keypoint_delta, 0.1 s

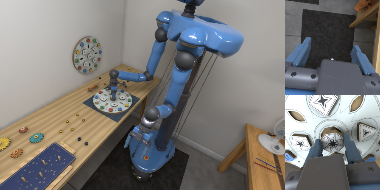R -138 825 1010, 0 100 0, -28 0 96, 51. L 62 693 419, -28 85 -44, -84 0 55, 94. Base. Camera 880, 9 61 79, 99 -15 0

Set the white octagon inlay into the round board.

R500502499496499511503500486 L500500500 B500500500
